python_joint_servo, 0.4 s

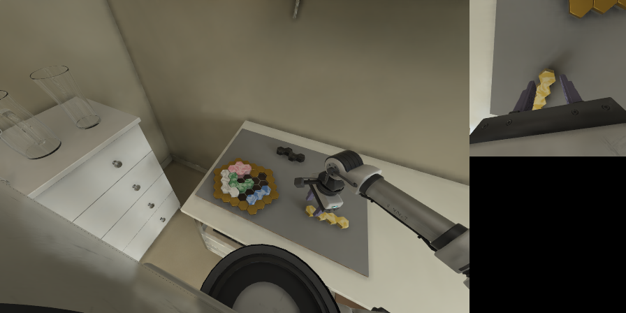R joints 81 97 -99 128 -90 79 -74, 597 -114 60, 0 0 -100, 86 51 -1, 48. Torso joints 635. Base. Camera 242 31 624, 61 26 -75, 40 -92 0
arm.servo_j([1.410, 1.693, -1.725, 2.241, -1.570, 1.381, -1.289])
arm.gripper.move(0.048)
torso.move(0.635)
base.move(0.000, 0.000, 0.000)

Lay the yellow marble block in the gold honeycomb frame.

arm.servo_j([1.407, 1.676, -1.759, 2.236, -1.604, 1.365, -1.281])
